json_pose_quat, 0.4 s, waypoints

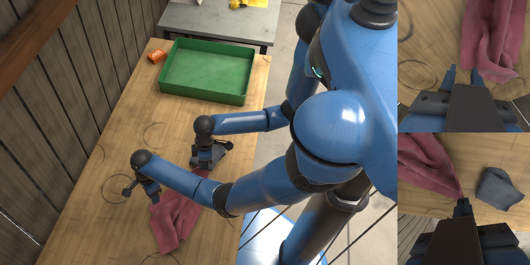R 346 -67 104, -3 8 -100, 28 -96 -9, 4. L 510 80 70, -6 6 -100, -72 69 9, 37. Base. Camera 223 586 1222, 13 -58 -81, -98 -21 0
{"right": {"position": [0.346, -0.067, 0.104], "rotation": [0.044, -0.989, -0.141, 0.007], "gripper": 0.004}, "left": {"position": [0.510, 0.080, 0.070], "rotation": [0.017, 0.395, -0.918, -0.040], "gripper": 0.037}, "base": [0.000, 0.000, 0.000]}

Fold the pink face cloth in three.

{"right": {"gripper": 0.006}, "left": {"position": [0.519, 0.088, 0.034], "rotation": [0.021, 0.453, -0.890, -0.039], "gripper": 0.033}}
